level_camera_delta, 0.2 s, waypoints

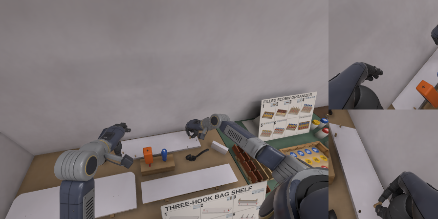R 155 696 471, 0 100 0, -76 0 65, 0, tips 16 36 124, 16 56 125, 7 44 70, -10 40 62, -21 40 56. L -162 492 296, 4 97 26, -14 26 -96, 96, tips 15 12 123, 21 -106 124, 4 -106 125, -13 -107 122, -28 -104 102. Base. Camera 1707, 0 71 70, 100 0 0

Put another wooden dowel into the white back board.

R499549498501509499501t500503499i500498500m500500501r500500500l500500500 L499500500500500500500 B500500500
